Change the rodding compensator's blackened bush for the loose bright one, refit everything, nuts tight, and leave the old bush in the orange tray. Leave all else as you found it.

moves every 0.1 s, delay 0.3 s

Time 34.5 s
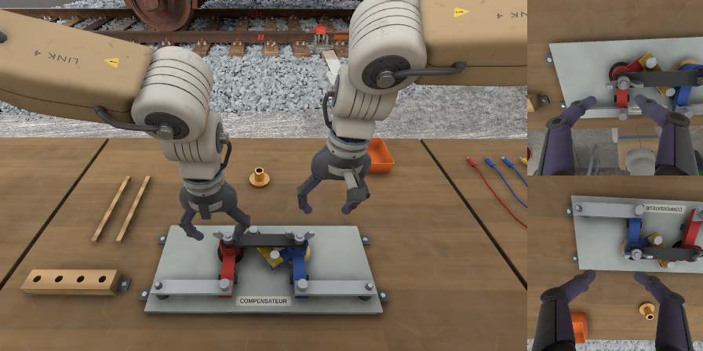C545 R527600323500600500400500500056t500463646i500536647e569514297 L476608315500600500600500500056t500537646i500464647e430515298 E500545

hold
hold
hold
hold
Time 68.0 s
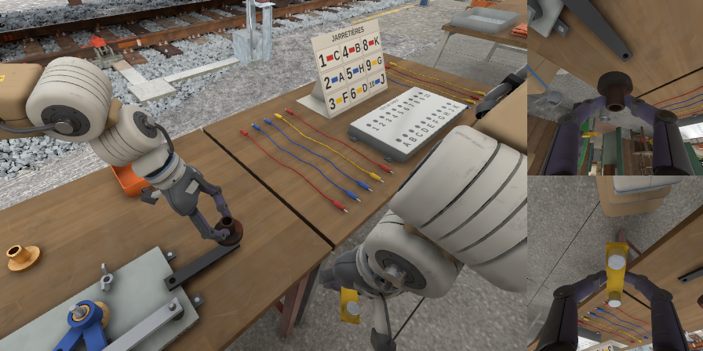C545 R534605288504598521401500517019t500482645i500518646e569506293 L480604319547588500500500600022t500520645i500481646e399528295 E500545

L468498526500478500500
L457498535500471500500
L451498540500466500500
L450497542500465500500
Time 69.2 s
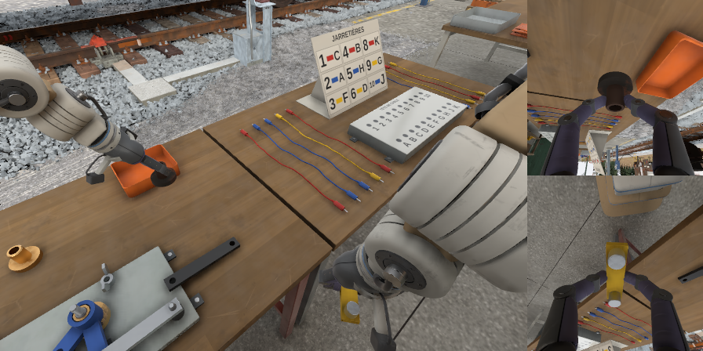C545 R534605288504598521401500517019t500482645i500518646e569506294 L430604362520588543408502538021t500519645i500482646e387531288 E500545

L467520531501474500500e534517518
L478518520501482501500
L491509509
L498504502501498501500t500488495i500518491
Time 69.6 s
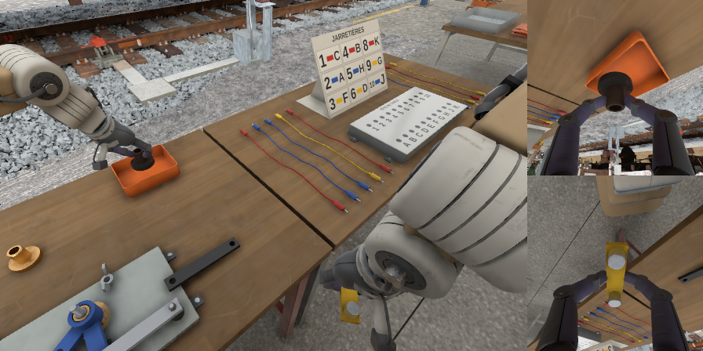C545 R534605288504598521401500517019t500482645i500518646e569506293 L413610378501588547400502498021t500519645i500482646e394534293 E500545

Lt500491498i500512495
Lt500507504i500493505
L502498498t500507504i500489505
Lt500507503
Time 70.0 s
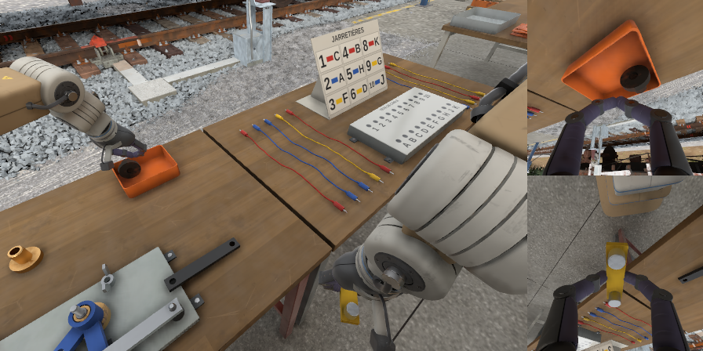C545 R534605288504598521401500517019t500482645i500518646e569506294 L408615382495588547401501487000t500508642i500496642e401539297 E500545

L501498498
hold
hold
hold
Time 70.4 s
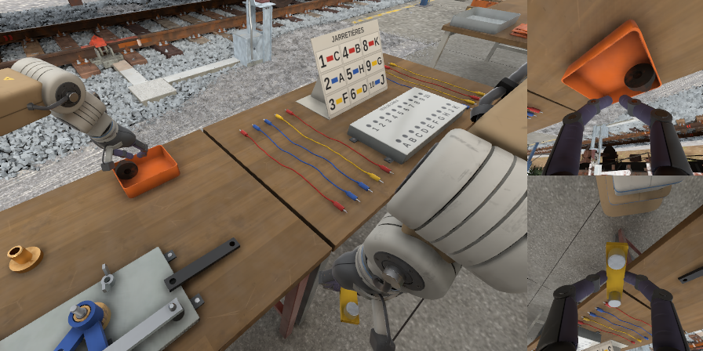C545 R534605288504598521401500517019t500482645i500518646e569506294 L409615382495588548401501487012t500515646i500486646e401539297 E500545

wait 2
Le503507500
Le503513501
Le504516502
Le504516501
Le503514500
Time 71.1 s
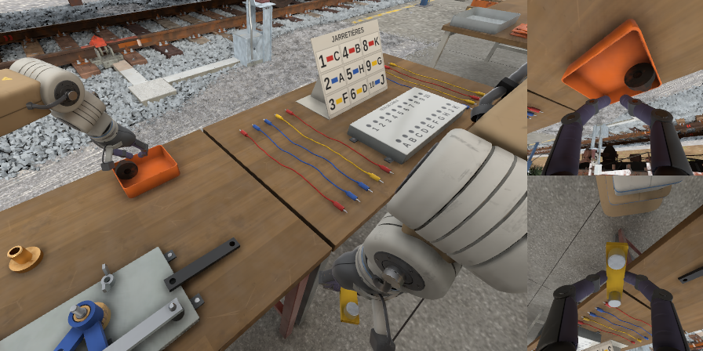C545 R534605288504598521401500517019t500482645i500518646e569506294 L409614382495588548401501487013t500515646i500486646e401541296 E500545

Le504515500
Le504513500
Le505514500
Le505514500
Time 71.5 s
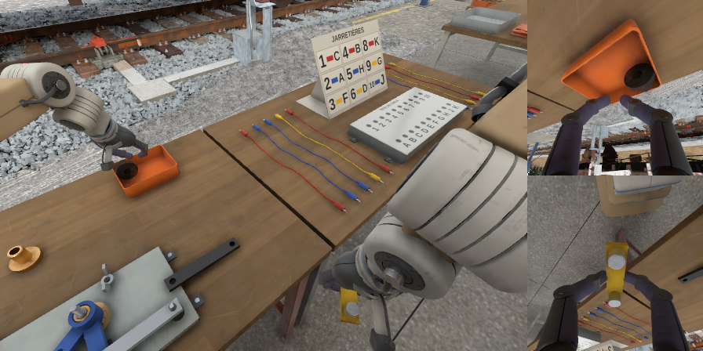C545 R534605288504598521401500517019t500482645i500518646e569506294 L408615382495588548401501487013t500515646i500486646e401548296 E500545

Le504514499
Le505515499
Le506515499
Le505515498
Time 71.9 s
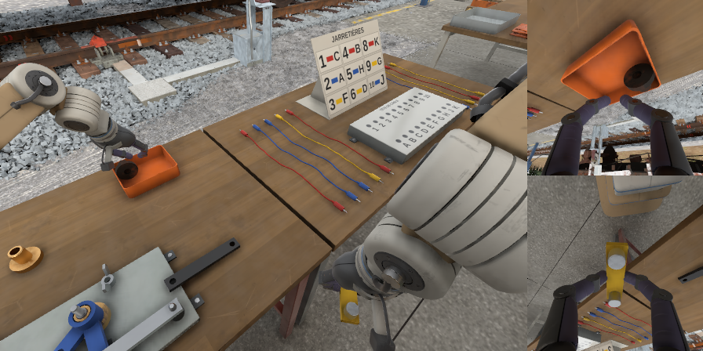C545 R534606288504598521401500517019t500482645i500518646e569506294 L408615382495588547401501487013t500515646i500486646e402552296 E500545

Le506516498
Le508517498
L500498499501497500500e507516497
L496498500501493500500e506511498
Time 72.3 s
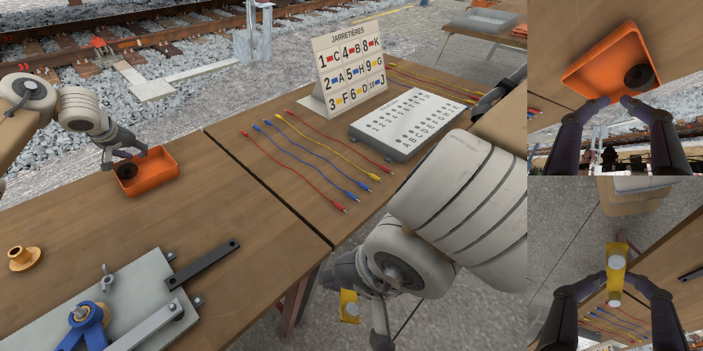C545 R534606288504598521401500517019t500482645i500518646e569506294 L408615382495588547401501488013t500515646i500486646e403559294 E500545

L489498502502486501500
L481497506503477502500
L476498508504470503500
L475498508504469503500
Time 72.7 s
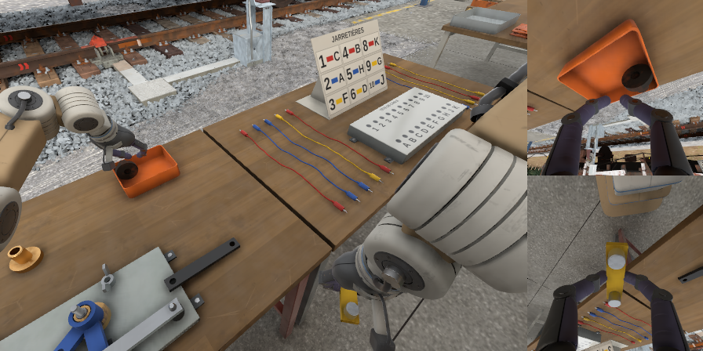C545 R534605288504598521401500517019t500482645i500518646e569506294 L406615383490588547403501478013t500515646i500486646e405566293 E500545

L480502506504474503500
L487510503503484502500
L493514501502492501500
L498514499501497501500
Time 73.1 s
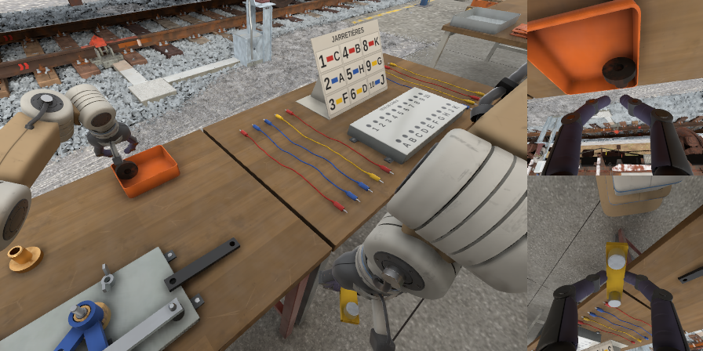C545 R534605288504598521401500517019t500482645i500518646e569506294 L395616387469585542419500441013t500515646i500486646e409563295 E500545

L500511497
L502506496
L503503495
L505500493
